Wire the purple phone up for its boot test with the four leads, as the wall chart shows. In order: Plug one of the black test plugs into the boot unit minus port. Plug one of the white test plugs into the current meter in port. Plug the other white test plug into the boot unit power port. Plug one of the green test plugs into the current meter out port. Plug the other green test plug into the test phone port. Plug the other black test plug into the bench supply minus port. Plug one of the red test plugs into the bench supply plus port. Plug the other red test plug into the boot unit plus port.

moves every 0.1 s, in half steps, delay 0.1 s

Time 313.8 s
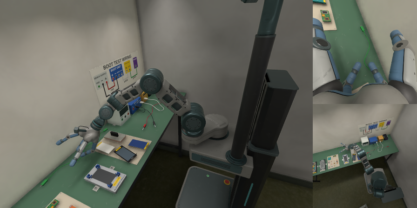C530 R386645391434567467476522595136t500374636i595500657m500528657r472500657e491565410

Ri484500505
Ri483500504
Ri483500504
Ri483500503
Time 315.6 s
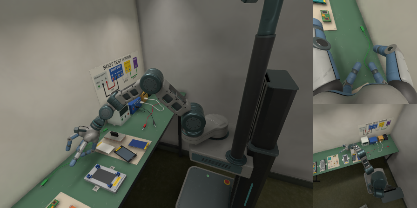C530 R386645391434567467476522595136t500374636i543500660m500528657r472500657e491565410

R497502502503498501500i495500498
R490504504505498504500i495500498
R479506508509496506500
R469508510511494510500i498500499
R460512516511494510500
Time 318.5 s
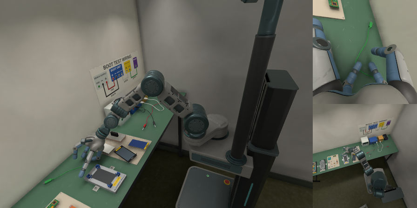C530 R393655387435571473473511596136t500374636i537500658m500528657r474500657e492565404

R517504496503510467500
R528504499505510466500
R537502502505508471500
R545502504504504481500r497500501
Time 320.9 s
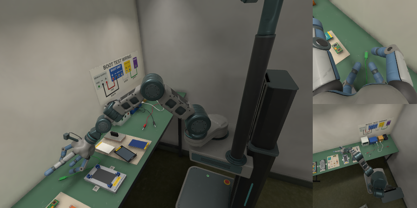C530 R385645369429562466509556582136t500374636i537500658m500528657r471500658e491567398

Ri513500501m500496500r505500500
Ri516500502
Ri516500502
Ri516500501
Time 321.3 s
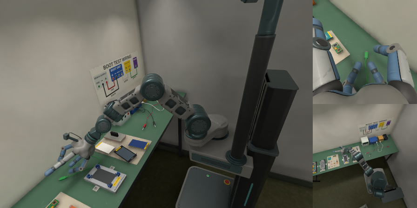C530 R385645369429562466509556583133t500374636i548500659m500525657r475500658e491567398

Ri516500500
Ri516500499
Ri516500499
Ri516500498
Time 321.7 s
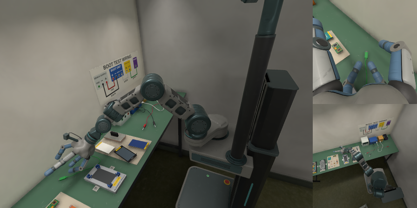C530 R385645369429562466509556583132t500374636i566500659m500524657r476500658e491567398

Ri516500497
Ri516500496
Ri516500495
Ri516500495
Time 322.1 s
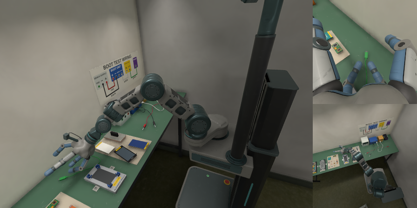C530 R385645369429562466509556583132t500374636i585500656m500524657r476500658e491567398

Ri516500494
Ri493500504
Ri488500505
hold
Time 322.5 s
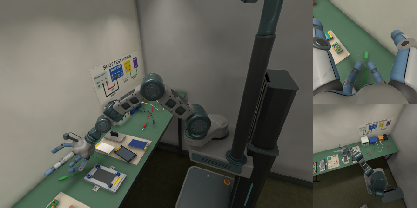C530 R385645369429562466509556583132t500374636i594500654m500524657r476500658e491567398

hold
hold
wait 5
R493502497500502500500
R482506495499504503500
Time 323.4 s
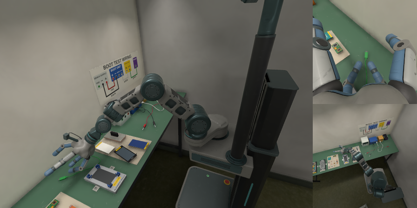C530 R384645369429562466509556582132t500374636i585500657m500524657r476500658e491567398

R466514488499506503500
R455522486498508504500
R459526488498508504500
R470524490500506504500
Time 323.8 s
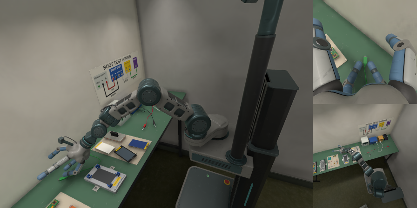C530 R376649366426560469512557581132t500374636i585500657m500524657r476500658e485573395

R485514495
R494508499
R500504500
hold
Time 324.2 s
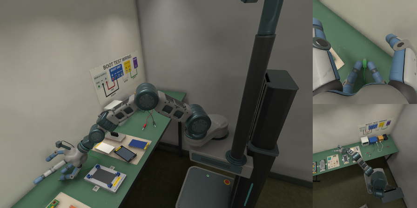C530 R374652366425559470512557582132t500374636i585500657m500524657r476500658e484576394

hold
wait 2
R500504500
R500510500497502499500
R500520500
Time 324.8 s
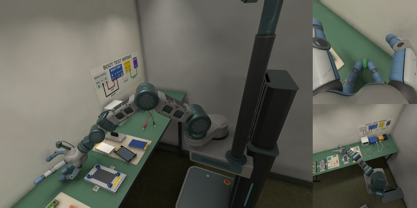C530 R374652366425559470512557582132t500374636i585500657m500524657r476500658e484576394

R501524502
R501520502
hold
R500502500
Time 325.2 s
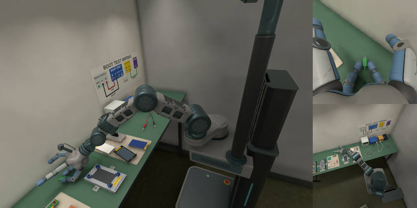C530 R374656366425559470513558581131t500374636i585500657m500524657r476500658e482578394

hold
hold
Rm500494500r506500500
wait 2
Rm500497500r503500500
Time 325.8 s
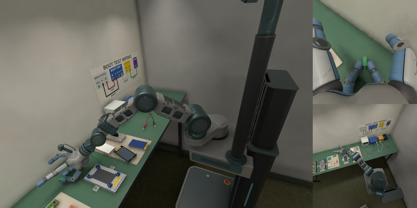C530 R374656366425559470513557581128t500374636i585500657m500521658r479500659e482578394

hold
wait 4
R500492500
R500482500
R500470500
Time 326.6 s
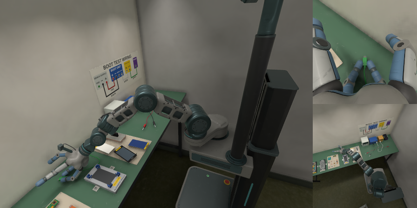C530 R374655366425559470513557581128t500374636i585500657m500521659r479500659e483577394

R500464500
R500470500
R500482500
hold
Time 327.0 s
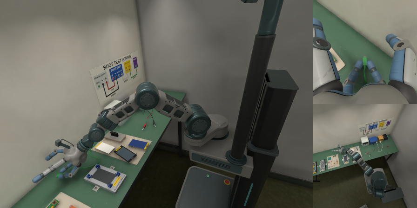C530 R374649366425559470513557581128t500374636i585500657m500521659r479500659e485574394

hold
hold
R500488504
R502474506499500503500
R505450511499500506500e521480503
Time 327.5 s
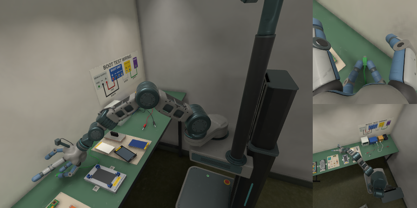C530 R374646366424558470513558581128t500374636i585500657m500521659r479500659e486573395

R508432516497500507500e530472507
R509414525496500509500
R511408536495500510500
R512408542496502512500
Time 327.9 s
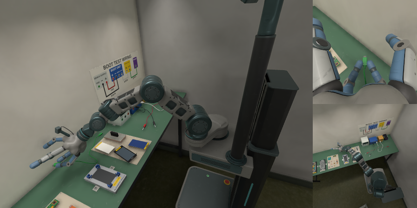C530 R376632370421554469510560580128t500374636i585500657m500521659r479500659e491568396

R513410544496502512500
R515410545496502512500
R515412550494502513500
R517414549494502513500
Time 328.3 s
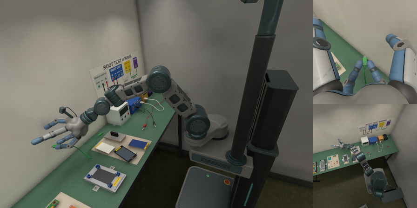C530 R379611381416544469504564577128t500374636i585500657m500521659r479500659e501558402

R516416551494502513500
R515414554495504515500
R518416558495504515500
R519418556495504515500
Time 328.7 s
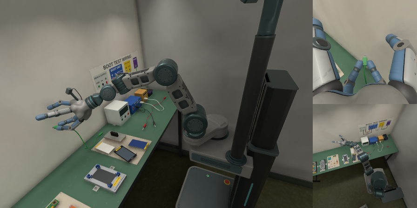C530 R382595390411535470500566575128t500374636i585500657m500521659r479500659e507555406

R519420556494504513500
R520420558495504515500
R520420558495504515500
R521420560495506515500e524492508
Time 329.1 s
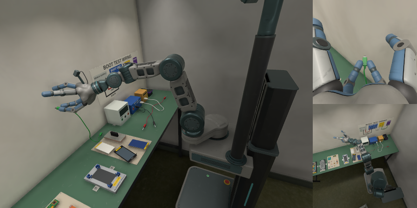C530 R386578402407524471496569573128t500374636i585500657m500521659r479500659e514551409

R521422560495506515500
R524420556497506514500
R524422560497508514500
R523420559497508514500
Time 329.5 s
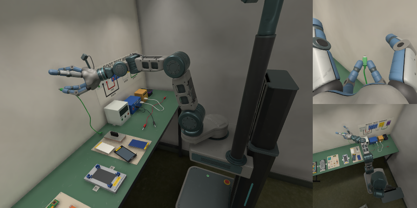C530 R391561415404514475492570571128t500374636i585500657m500521659r479500659e519549412

R524418553495508515500
R525416550497510514500
R526412545498512515500
R531412535499516513500
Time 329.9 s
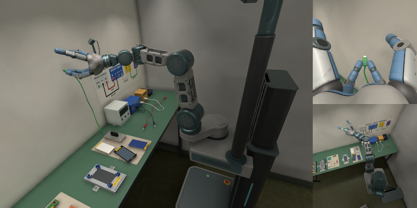C530 R396543426402504481490571570128t500374636i585500657m500521659r479500659e523548414

R536412527499518513500
R547414518499524513500
R557418511499530510500
R567432505500536507500
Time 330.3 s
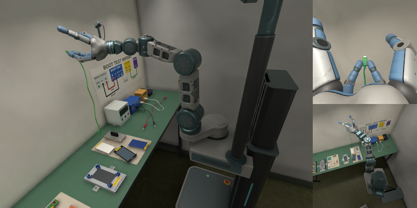C530 R404525432400495496494571570128t500374636i585500657m500521659r479500659e530547409

R574446505502542506500
R577466513500544504500
R578482519499544503500
R575494526500544500500e554500451
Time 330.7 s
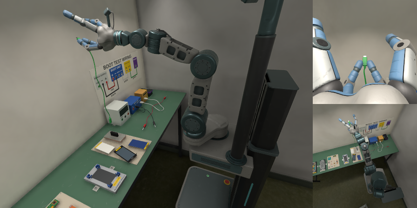C530 R420515434403491524510571570128t500374636i585500657m500521659r479500659e544547397

R573504532502544499500
R570510539501544497500
R564518549499546498500
R556522555499546498500
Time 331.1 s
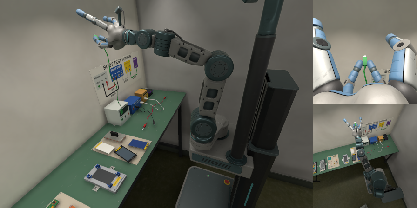C530 R435515443415491552531571564128t500374636i585500657m500521659r479500659e554547389

R553522557499544498500
R548524564498544497500
R543526568498544497500
R535524566500540496500
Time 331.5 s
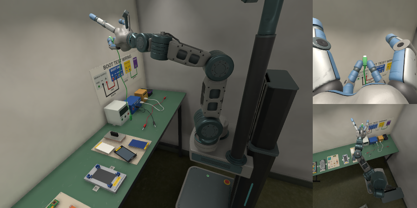C530 R448520458437492577551571548128t500374636i585500657m500521659r479500659e550547388

R528524563501536497500
R522522557499532498500
R517518549499526498500
R514514541499522498500
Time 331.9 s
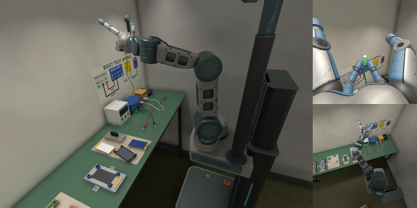C530 R453524469456494589561571535128t500374636i585500657m500521659r479500659e541547390

R515510538499518498500
R509508530498514501500
R507508522500512500500
R505506516500510500500
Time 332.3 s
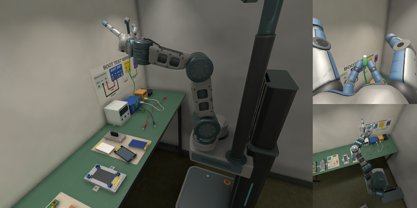C530 R456526476465495593564571528128t500374636i585500657m500521659r479500659e536547391

R503504512500508500500
R502502511
R503502508500502500500
hold
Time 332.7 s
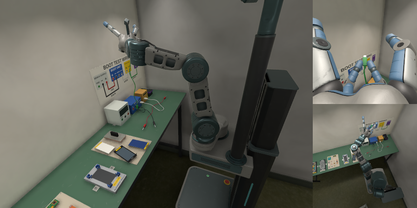C530 R456527478469495595566571525128t500374636i585500657m500521659r479500659e533548392

R501500502
hold
hold
hold
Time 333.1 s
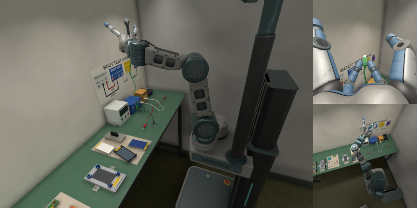C530 R456527478469495595566571525128t500374636i585500657m500521659r479500659e533548392

hold
hold
hold
hold
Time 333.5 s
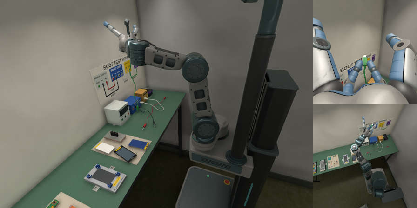C530 R456527478469495595566571525128t500374636i585500657m500521659r479500659e533548392

hold
hold
hold
hold
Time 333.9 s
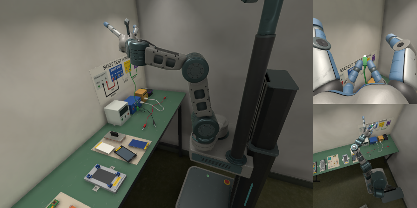C530 R456527478469495595566571525128t500374636i585500657m500521659r479500659e533548392

hold
hold
hold
hold
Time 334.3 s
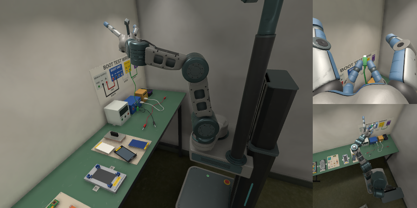C530 R456527478469495595566571525128t500374636i585500657m500521659r479500659e533548392

hold
hold
hold
hold
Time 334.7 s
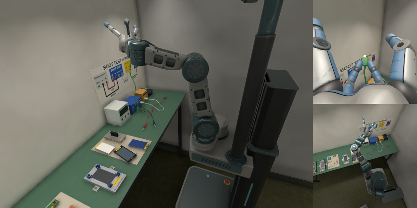C530 R456527478469495595566571525128t500374636i585500657m500521659r479500659e533548392

hold
hold
hold
hold
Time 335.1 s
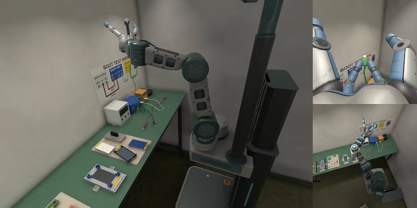C530 R456527478469495595566571525128t500374636i585500657m500521659r479500659e533548392

hold
hold
hold
hold
hold
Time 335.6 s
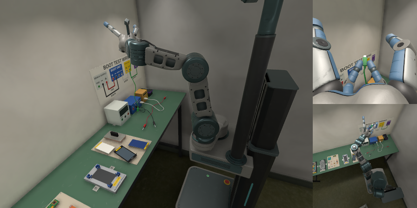C530 R456527478469495595566571525128t500374636i585500657m500521659r479500659e533548392

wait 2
R501502497
R501506490
R502512480499500498500
R502518473
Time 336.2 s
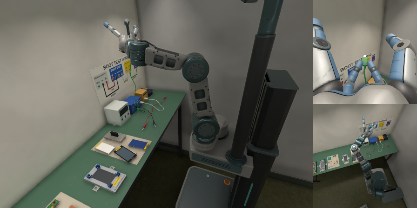C530 R457528478469495595566571525128t500374636i585500657m500521659r479500659e533548392

R501526468497500499500
R501530468497500499500
R501536471496500498500
R500540478494502499500
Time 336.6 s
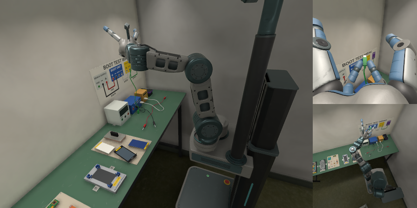C530 R457533471469496595566571525128t500374636i585500657m500521659r479500659e535548389

R501544490494502499500
R501546497494504499500
R504544507493506497500
R504544514493506497500
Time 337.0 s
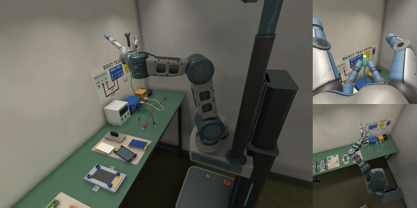C530 R457543468471500596568571520128t500374636i585500657m500521659r479500659e534548388

R506542525493506497500
R508540528492506498500
R512540530492508498500
R514540534492508498500
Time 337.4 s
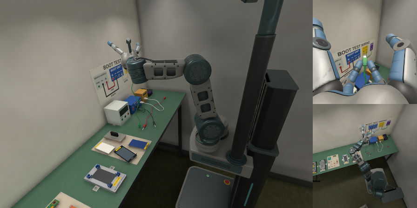C530 R458551473475505597569570515128t500374636i585500657m500521659r479500659e533549389

R515540538492508498500
R518542543492510498500e489506509
R522544545492510498500e486506511
R524548549490512499500e485506514
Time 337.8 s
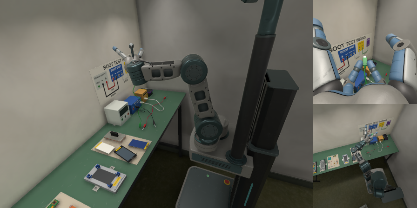C530 R462559480481510598571570506128t500374636i585500657m500521659r479500659e531549391

R527552554487514499500
R530558559487514499500
R531562561487516499500
R536566565485518498500
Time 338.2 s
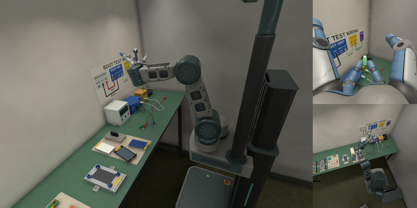C530 R467571491490518598572570494128t500374636i585500657m500521659r479500659e527550395

R536568565483518499500
R538570564483518499500
R537572562482518502500
R536574560482518502500
